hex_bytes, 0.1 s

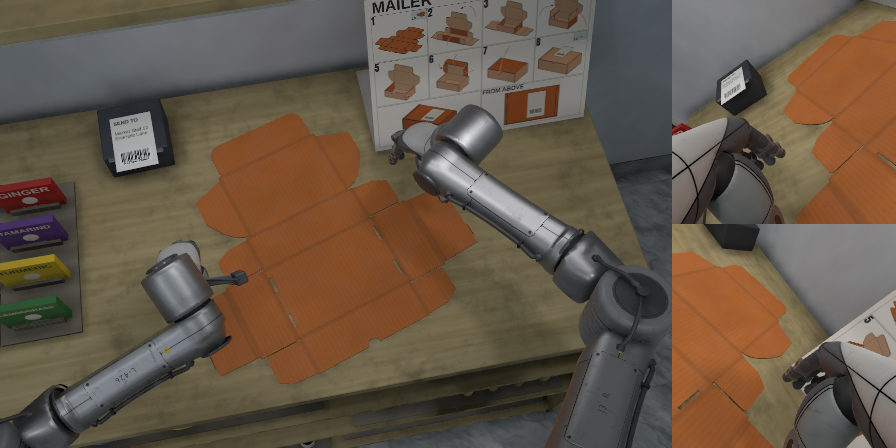R 141 1208 630, 10 98 -14, -59 18 79, 104, tips 9 -10 133, 25 112 135, 7 113 135, -11 113 131. L -233 1208 420, 6 98 -16, 35 -17 -92, 104, tips 9 10 133, 25 -112 135, 6 -113 135, -11 -113 131. Base. Camera 1298, 0 91 41, 100 0 0

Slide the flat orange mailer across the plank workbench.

7F680384080080080004780D82580C8007CE80D8007CD8008007CE80080B7FC83480080080006280D7CD80D80083380D800833800800833800800800800
